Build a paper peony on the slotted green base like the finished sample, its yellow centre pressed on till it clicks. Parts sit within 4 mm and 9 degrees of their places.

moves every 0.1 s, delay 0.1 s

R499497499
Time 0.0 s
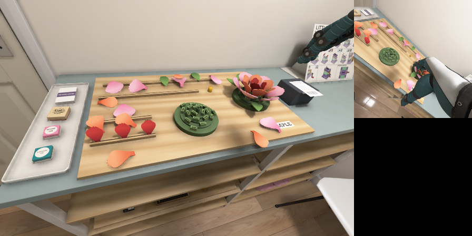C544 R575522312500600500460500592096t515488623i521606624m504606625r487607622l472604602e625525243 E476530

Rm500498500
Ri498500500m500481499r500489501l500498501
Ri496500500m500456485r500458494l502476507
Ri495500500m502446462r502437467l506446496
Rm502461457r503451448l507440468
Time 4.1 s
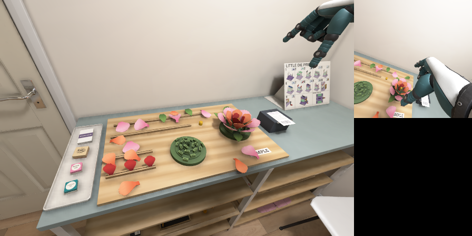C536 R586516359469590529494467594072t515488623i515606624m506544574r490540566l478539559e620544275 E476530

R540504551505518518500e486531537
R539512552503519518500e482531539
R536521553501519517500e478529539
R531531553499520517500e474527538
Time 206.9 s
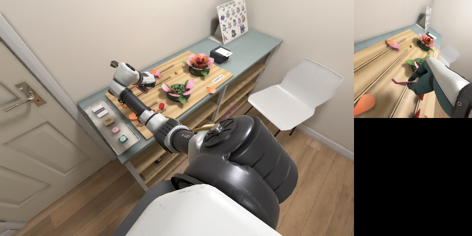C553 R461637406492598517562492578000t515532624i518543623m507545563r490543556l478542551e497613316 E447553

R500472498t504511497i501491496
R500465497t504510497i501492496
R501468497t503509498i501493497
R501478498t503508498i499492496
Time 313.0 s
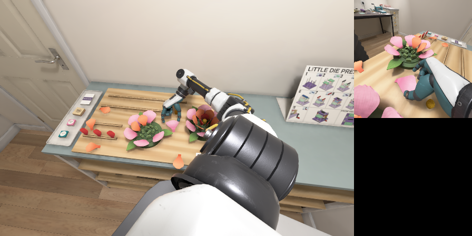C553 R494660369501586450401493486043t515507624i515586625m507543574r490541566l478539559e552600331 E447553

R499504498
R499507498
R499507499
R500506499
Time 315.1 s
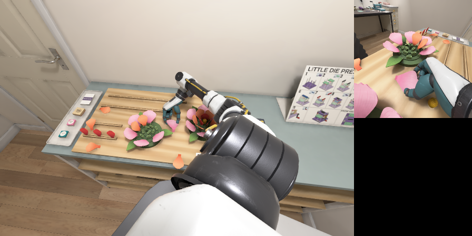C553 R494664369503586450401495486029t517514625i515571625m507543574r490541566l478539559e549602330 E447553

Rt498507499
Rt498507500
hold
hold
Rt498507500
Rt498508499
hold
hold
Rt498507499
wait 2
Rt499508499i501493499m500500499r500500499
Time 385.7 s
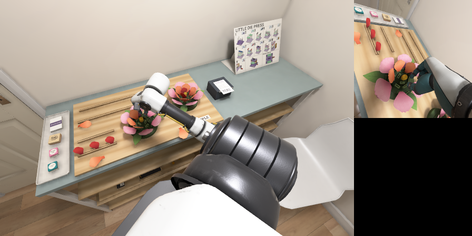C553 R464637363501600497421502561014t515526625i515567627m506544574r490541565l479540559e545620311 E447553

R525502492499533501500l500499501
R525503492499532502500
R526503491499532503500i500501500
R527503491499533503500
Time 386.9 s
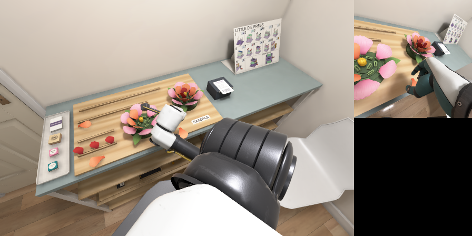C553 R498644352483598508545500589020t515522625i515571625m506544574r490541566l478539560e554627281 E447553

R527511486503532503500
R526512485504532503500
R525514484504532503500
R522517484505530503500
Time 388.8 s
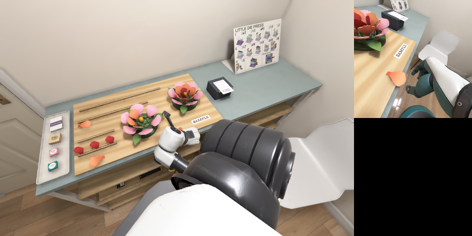C553 R514660343489595528592499539020t515522625i515571625m506544574r490541566l478539560e553628265 E447553

R497505500500501497500
R497508501
R497509502
R498509502
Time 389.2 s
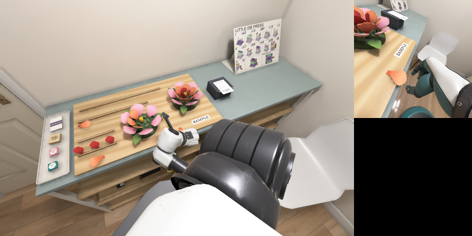C553 R514664344492596528593497538020t515522625i515571625m506544574r490541566l478539560e551629265 E447553

R498507502
R497505503
R497503504
R497501505
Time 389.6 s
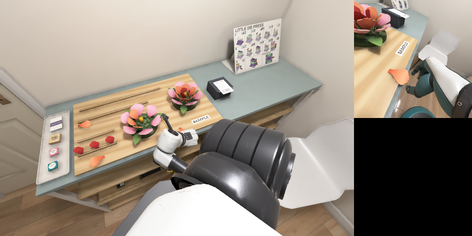C553 R513667345492596528593497538020t515522625i515571625m506544574r490541566l478539560e550629266 E447553

R496499505
R496498506
R496498506
R497497506
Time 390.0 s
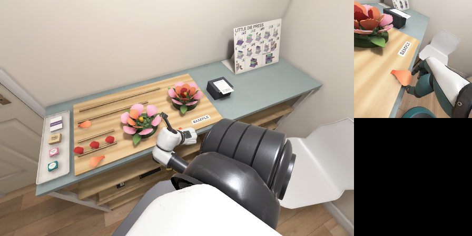C553 R512666347492596528593497538020t515522625i515571625m506544574r490541566l478539560e549629268 E447553

R497496505
R496495505
R496495506
R496497507
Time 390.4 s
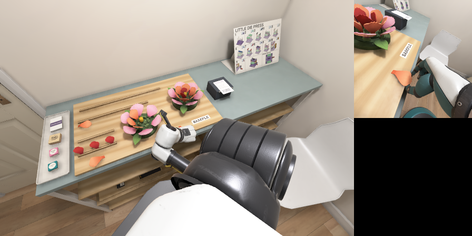C553 R511665350492596528593497538020t515522625i515571625m506544574r490541566l478539560e548630271 E447553

R495498508
R494499510
R494499511t505500500
R493500513t509500500
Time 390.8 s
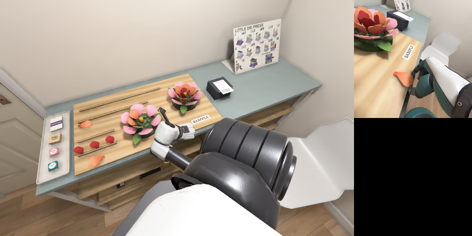C553 R510665353492596527592497538020t505522623i515571625m506544574r490541566l478539560e547630275 E447553

R493500514t513501501
R493501514501501500500t517501502
R492501513t520502502
R492501512t525503502
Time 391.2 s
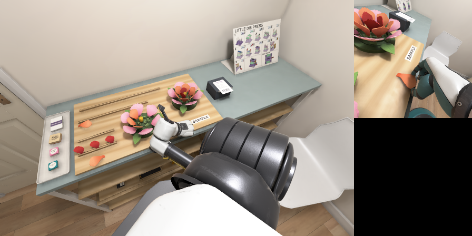C552 R509665357492596526592497538021t496522621i515571625m506544574r490541566l478539560e545630280 E447553

R493500511t529499503i500504500
R494496509503501501500t533498503
R495491509505502502500t535499503
R495489510510502504500t536499502
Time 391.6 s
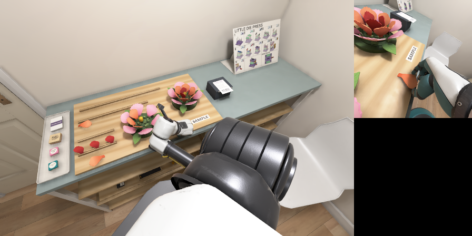C552 R509664357492596526592497539024t495520621i515575625m506544574r490541566l478539560e546630280 E447553

R494488511514502507500t538501502
R493488511517502509500
R496493509516503509500t520502500
R500498504515502508500t491499501
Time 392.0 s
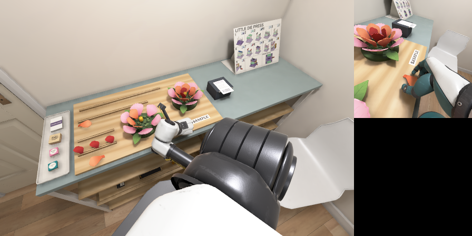C553 R508661360483588544593499537024t531520624i515575625m506544574r490541566l478539560e550629275 E447553

R501498502514501507500t487498501
R500498502512500505500t489499500
R499498502509500504500t494500500
Rt497500500
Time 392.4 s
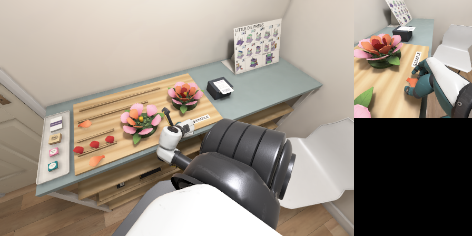C553 R508660362477578558593500537026t516518624i515575625m506544574r490541566l478539560e553628271 E447553

R499499500502500501500
hold
hold
hold
R502486494501507500500
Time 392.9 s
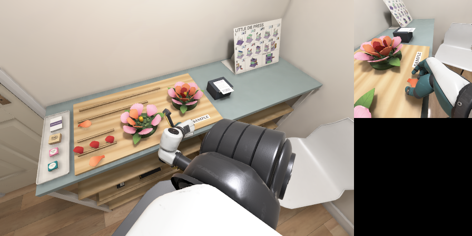C553 R508660362476577560593500537026t515518624i515575625m506544574r490541566l478539560e554628271 E447553

R504476488501513500500
R506483484500518500500
R506500483499519500500
R504513488500513500500
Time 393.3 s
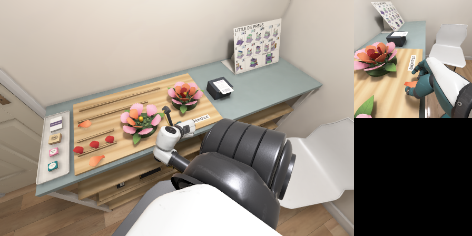C553 R511655358488576563598500519026t515518624i515575625m506544574r490541566l478539560e547630268 E447553

R501518495
R500513499
hold
R499500500
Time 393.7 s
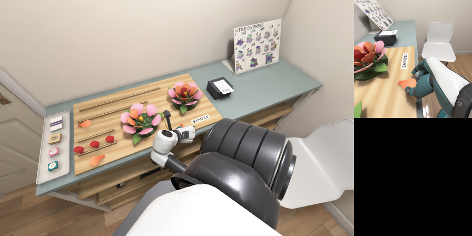C553 R512661356493576564599500511026t515518624i515575625m506544574r490541566l478539560e546630267 E447553

hold
hold
R498500500
R498502500499500499500
R499505499
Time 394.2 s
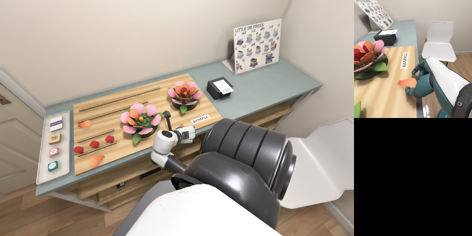C553 R512661356493577564599500511026t515518624i515575625m506544574r490541566l478539560e546630267 E447553

R499507499
R499508499
R499506500
R499503500
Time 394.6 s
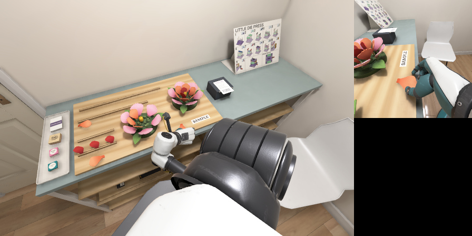C553 R512664356493577564599500511026t516518625i515575625m506544574r490541566l478539560e545630267 E447553

hold
Rt498500500
Rt498505500i500495500
R499500500
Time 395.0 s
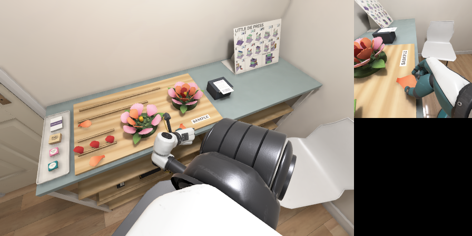C553 R512665356493577564599500511026t517518625i515574625m506544574r490541566l478539560e545630267 E447553

Rt498505500i500495500
Rt498506500i500495500
Ri500495500
Rt498506499i500495500
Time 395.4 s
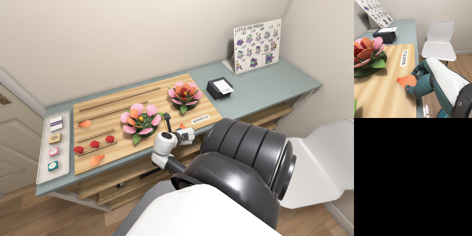C553 R512664356492577564599500511018t517523625i515567625m506544574r490541566l478539560e545630267 E447553

Rt498506499i500495500
Rt498506500i500495500
Ri499500500
Rt497506500
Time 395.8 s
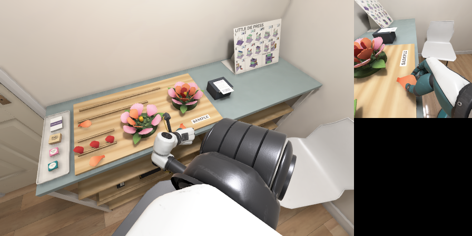C553 R512664356492577564599500511012t518527625i515565626m506544574r490541566l478539560e545630267 E447553

Rt497506499
Rt497507499
hold
Rt496505500
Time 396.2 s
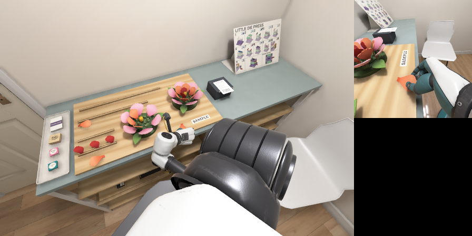C553 R512664356492577564599500511008t519533625i515566626m506544574r490541566l478539560e545630267 E447553

Rt496505500
Rt496505500
Rt496506499
Rt496506499
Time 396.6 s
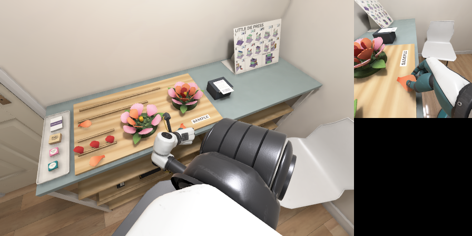C553 R512664356492577564599500511004t519537625i515567626m506544574r490541566l478539560e545630267 E447553

Rt496506499
Rt496503499i501495499
Rt497506497i502489497m500500499r500500499l501500499
Rt497512495i503483495m500500497r500500497l501500497
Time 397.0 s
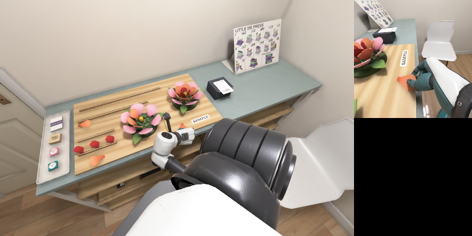C553 R512664356492577564599500511000t520540624i515566626m506544574r490541566l479539559e545630267 E447553

Rt497516494i503480494
Rm500500497r500500497l501500497
R499501500t497514494m500500497r500500497
R499500500m500500497l501501498
